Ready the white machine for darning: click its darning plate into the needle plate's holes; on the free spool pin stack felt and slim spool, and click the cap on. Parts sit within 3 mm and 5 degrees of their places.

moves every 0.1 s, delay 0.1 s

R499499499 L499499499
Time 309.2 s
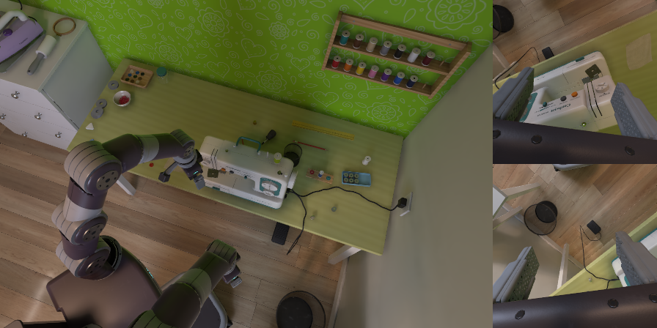C566 R480762281500600500442500582094e455656238 L450765357500600500443500582094e415661321

B498502499
B491509496
B483518491
B476526487
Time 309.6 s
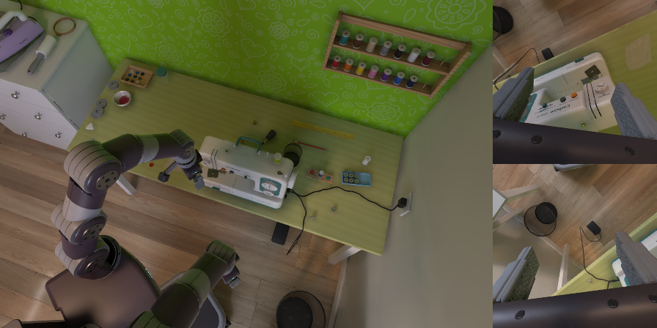C566 R478762281500600500443500582094e453656238 L449766357500600500444500583094e413661321

B469532484
R496499501 L496499501 B463538481
B460543478
B458545477
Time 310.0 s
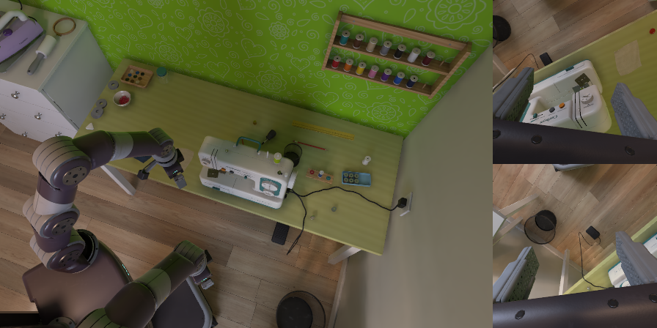C566 R458762281500600500447500585094e434655239 L433765359500600500448500585094e398661324

B457546477
B458545478
B460542479
B464537481
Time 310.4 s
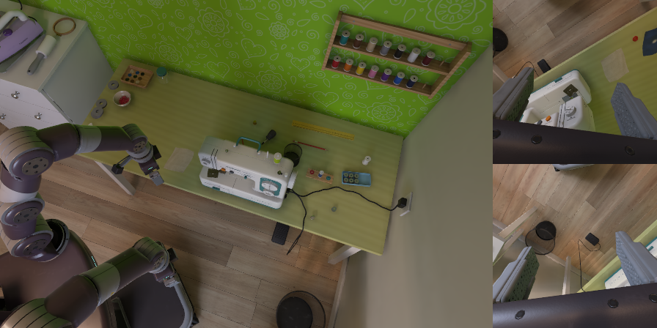C566 R433762283500600500454500589094e407656243 L414765362500600500454501589094e378661330

B470531484
B478524488
B485516492
B493507497
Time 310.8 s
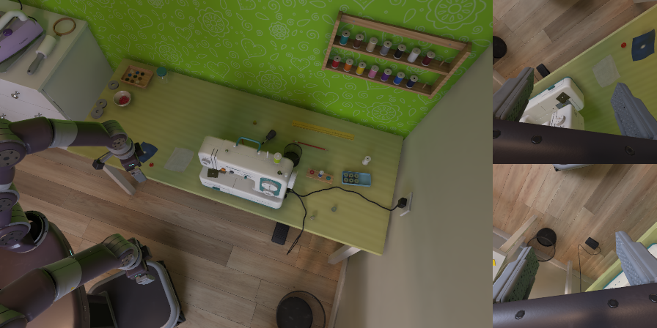C566 R417762285501600500458500591094e388656247 L402765365501600500458501591094e363661335

hold
hold
hold
hold
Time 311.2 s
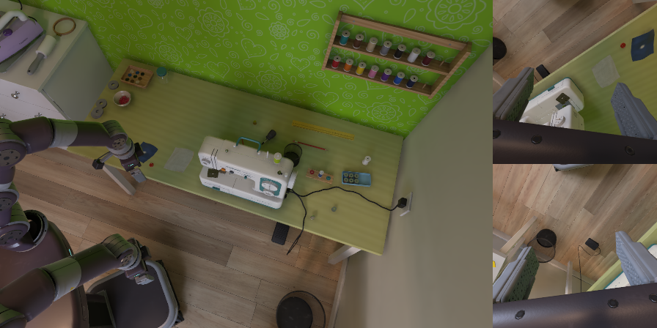C566 R418762285500600500458500591094e385656247 L403765365500600500459500591094e361661336

hold
hold
hold
hold
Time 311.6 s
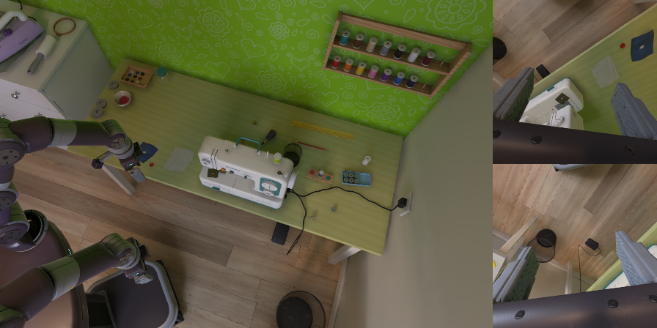C566 R417762286501600500458500591094e385656247 L402765365500600500458501591094e361661336

hold
hold
R498499499500501500500
R497500499501505502500
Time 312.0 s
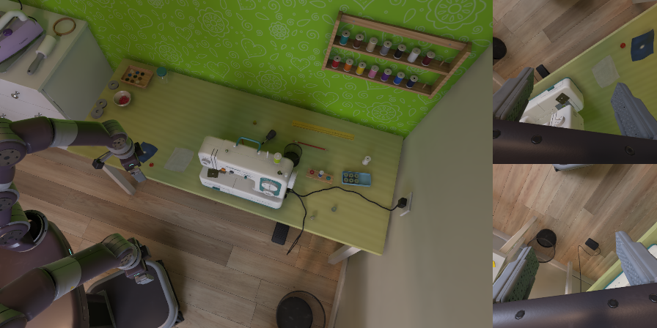C566 R417762285500600500458500591094e385656247 L402765365500600500458500591094e361661336

R496502499503510505500
R496504499505516507500
R497504500507522509500
R498503502509527511500
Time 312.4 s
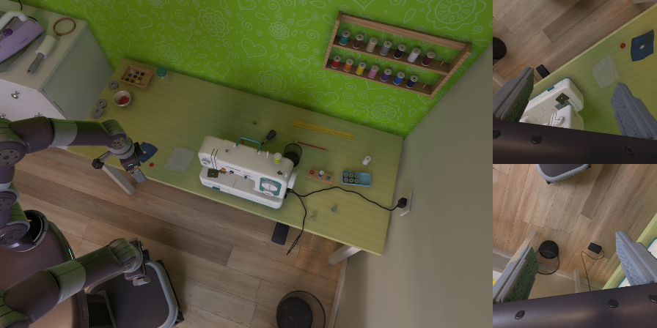C566 R416764286493600507477492597094e387656247 L402765365500600500458501591094e361661336

R501502504511533512500
R506500506512538513500
R514499507513541513500
R523498505514545513500
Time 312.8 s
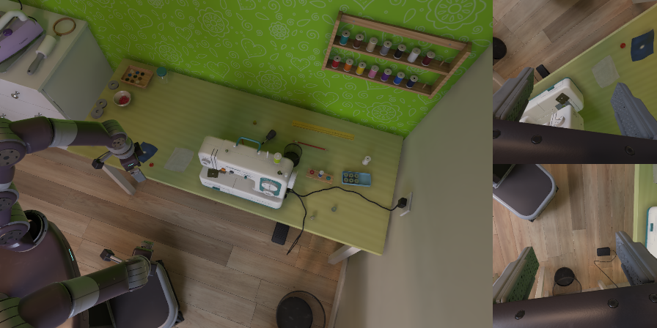C566 R418764288484594530532476592094e391657244 L402765365500600500458501591094e361661336

R533496501514548512500
R541495495514550511500
R547496486514551510500
R550497477513550509500
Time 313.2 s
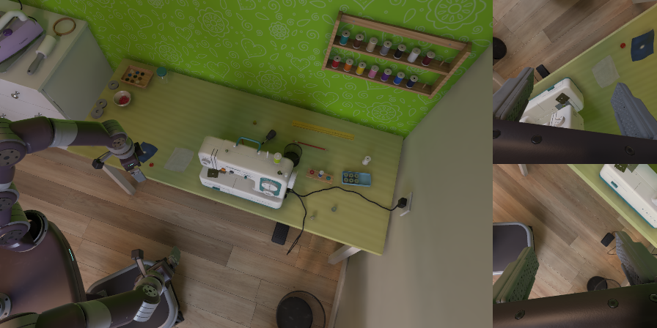C566 R434763288500582557588473538094e396659238 L402765365500600500458501591094e361661336

R551499468512549508500
R548500460511547507500
R541501455510544506500e505504486
R534503453508540505500e505503488
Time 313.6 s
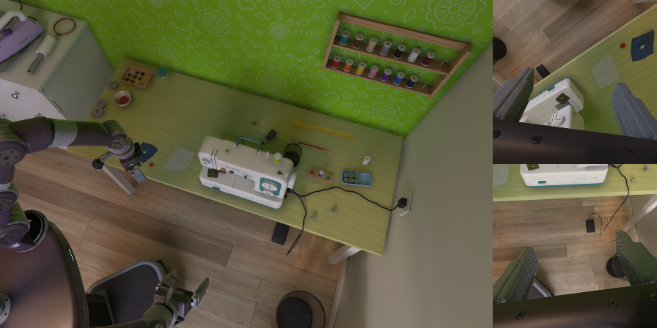C566 R456763272534573559592486464094e400662231 L402765365500600500458501591094e361661336

R526504454507535504500e503504489
R519504459505529504500e502503491
R513503467504523503500e501502494
R507502476502516501500e500501496
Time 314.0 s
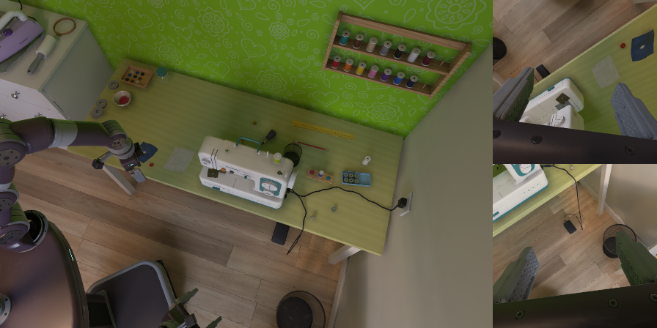C566 R467765253555571544564498424094e402663226 L402765365500600500458500591094e361661336

R503501486501509500500
R500499495500504500500
hold
hold
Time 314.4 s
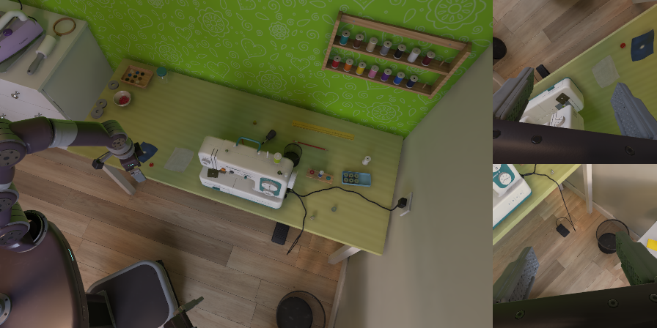C566 R468766248559571539554500416094e402664225 L402765365500600500458500591094e361661336

hold
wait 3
R498499500
hold
hold
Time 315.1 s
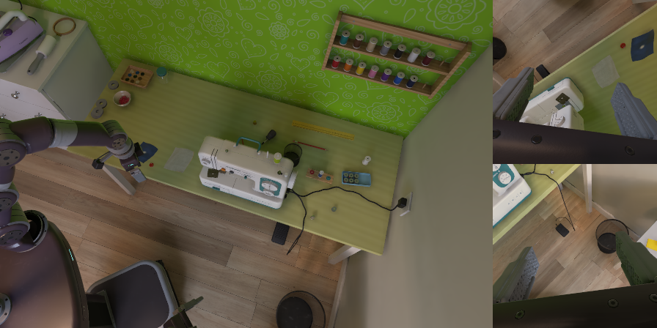C566 R468766248559571538555500416094e401664225 L402765365500600500458500591094e361661336

R499499499
hold
L501499499500500499500
L509500499500500497500
L523502499500500492500
L539503499501499486500
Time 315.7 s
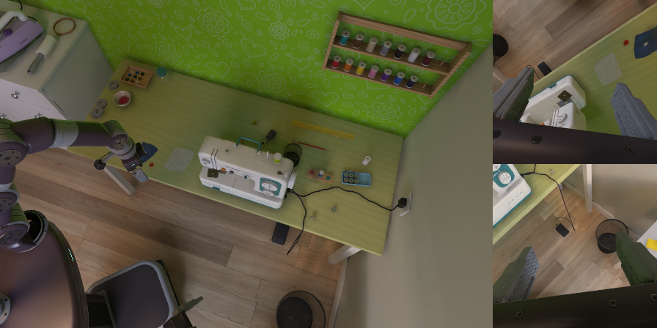C566 R468766248559571539555500416094e401663225 L405766365504600500458502591094e362661336

L555501500502499481500
L568498502504497477500
L575495506507495474500
L578490511509492472500
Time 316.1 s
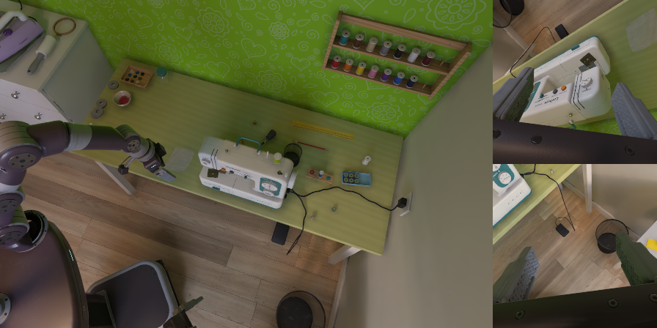C566 R468766248559571538555500416094e401663225 L432766366532595504457510590094e368665336

L575486516512488472500
L565485522514484475500
L552485525516480479500e524524491
L537489525516476484500
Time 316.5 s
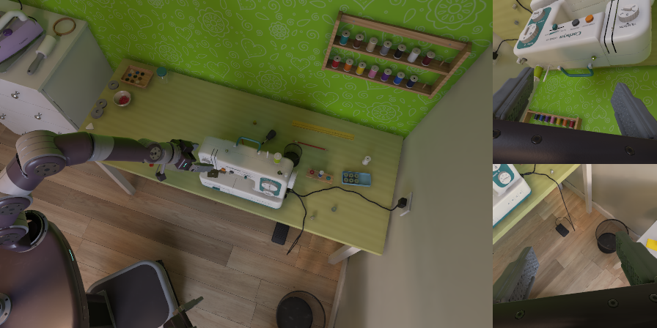C566 R468766248559571538555500416094e401663225 L462762374561573530444513582094e378673335

L516497522514473492500
L499504516510472498500
L487509509504473501500
L482512502499476503500
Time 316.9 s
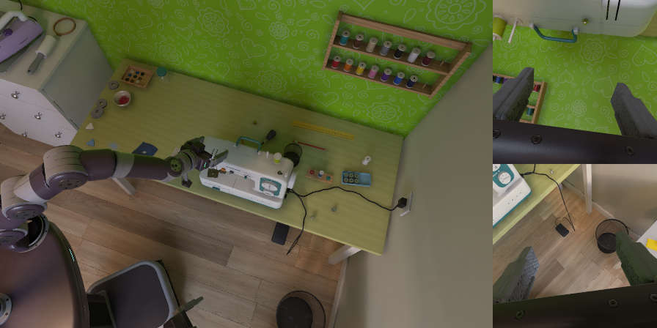C566 R468766248559571538555500416094e401664225 L468762382548561563417507555094e388682330

L480515495495479505500
L480516489493482505500
L482516486492485506500
L485515484492489506500
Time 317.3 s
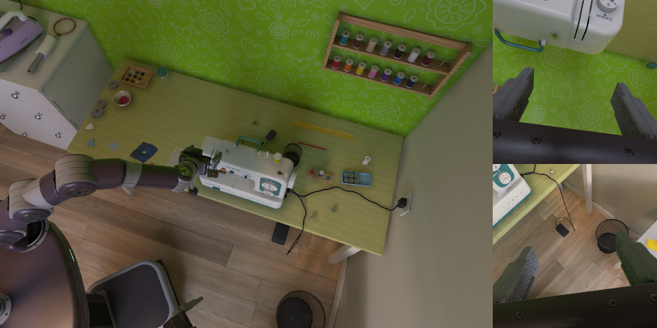C566 R468766248559571538555500416094e401664225 L460769379523569569404504528094e393687327

L488512485492492505500
L491508490494495503500
L495504495497497501500
L498501498
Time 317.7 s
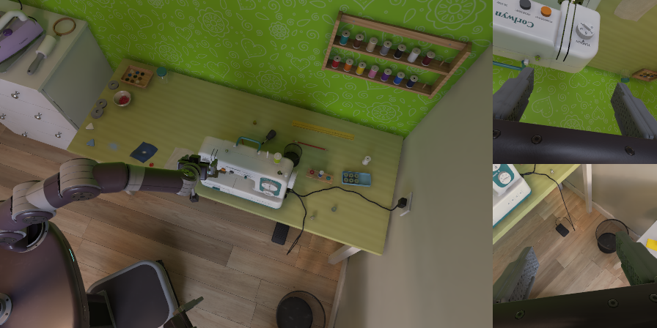C566 R468766248559571539555500416094e401664225 L456774374511576564402500517094e395689325

hold
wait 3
L498498500
L497498500
hold
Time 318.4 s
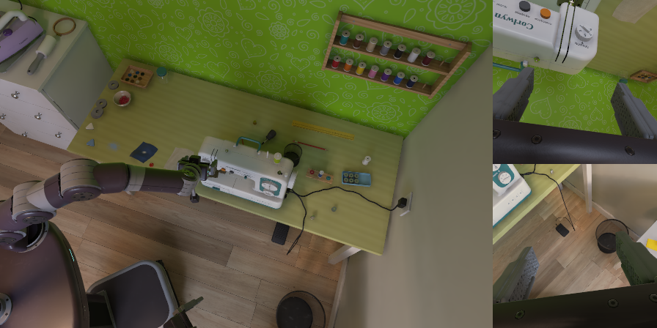C566 R468766248559571539555500416094e401664225 L456774374511577563401500517094e395690325

hold
hold
hold
R499503500e501504500 L499503500e501505500
R499508500e501510500 L499508500e501511500
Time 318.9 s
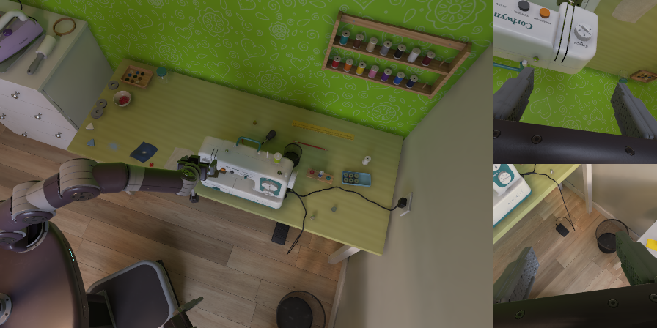C566 R468766248559571539555500416094e401664225 L456774374511577563401500517094e395689325

R498513500e500515500 L499513500e500516500
R498518500e500519500 L498518500e500520500
R499522500e502523500 L498522500e501523501
R499526500e505526500 L499526500e502525501
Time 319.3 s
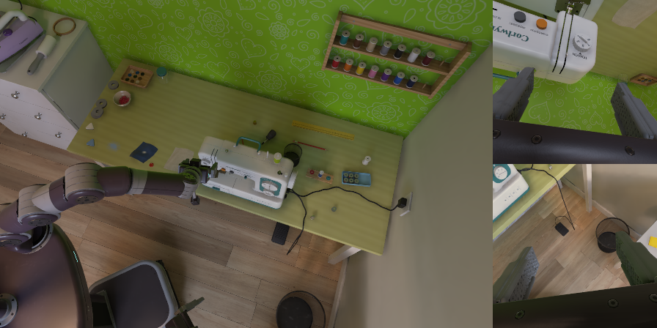C566 R468773248559571539555500416094e401670225 L455782374511577563401500517094e395696325

R499523500e503523500 L499523500e502524501
R499521500e501522500 L499521500e501522500
R498519500e500520500 L498518500e500521500
R498520500e501521500 L498520500e501522500
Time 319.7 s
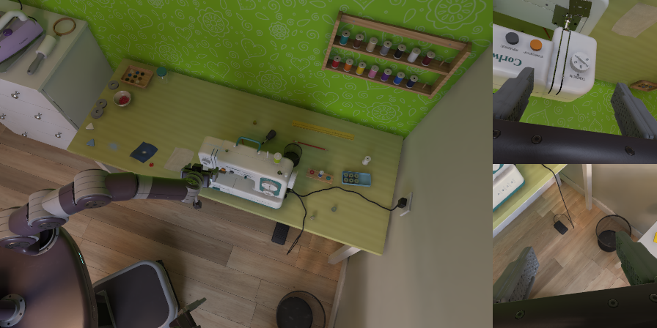C566 R468784248559571539555500416094e402680225 L456793374511577563401500517094e395706325

R499519500e501521500 L499520500e501521501
R499517501e501519500 L499518500e501520500
R499517501e500518500 L499517500e500519500
R499518500e501519500 L498518500e500520500
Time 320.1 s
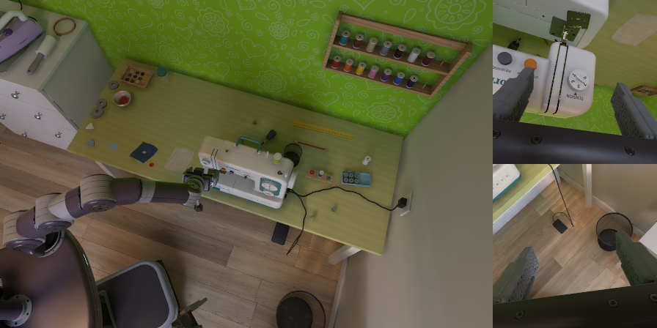C566 R468793248559571539555500416094e402689225 L456801374511577563401500517094e395715325

R498519500e501520500 L498520500e501521500
R498518500e500520500 L499518500e501520500
R499516500e500518500 L499516500e500519500
R499518500e501519500 L499518500e500520500
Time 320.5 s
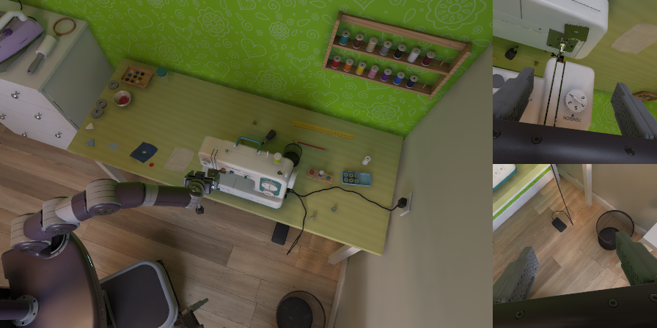C566 R468801248559571539555500416094e402698225 L456810374511577563401500517094e395723325

R499518500e500520500 L499518500e501520500
R499517500e500519500 L499517500e501519500
R499517500e501518500 L498517500e500519500
R499518500e501519500 L498518500e500521500
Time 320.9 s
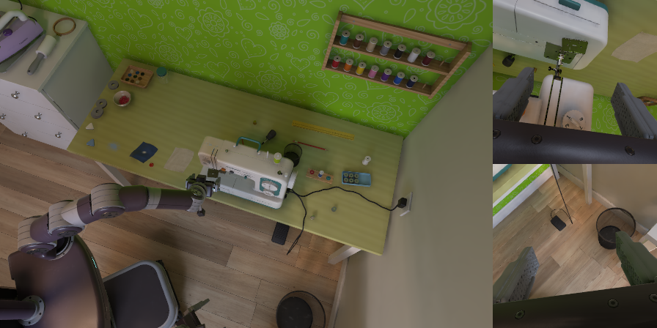C566 R468810248559571539555500416094e402706225 L456818374511577563401500517094e395732325

R499517500e498519500 L499517500e500521500
R498513500e496517500 L499513500e499518500
R498508500e498511500 L499508500e500512500
Re500505500
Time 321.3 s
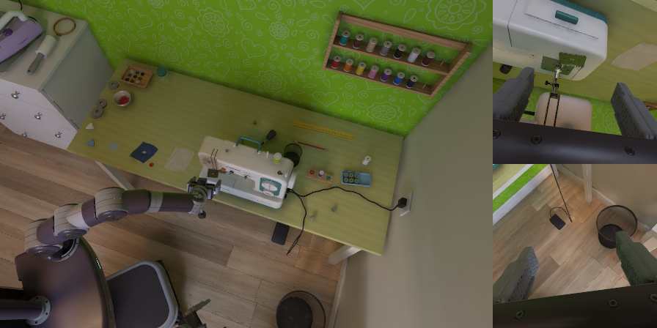C566 R468817248559571539555500416094e401714225 L455825374511577563401500517094e395740325

hold
hold
L499501502503500500468
L500503504507500500500
L501505505511499499500
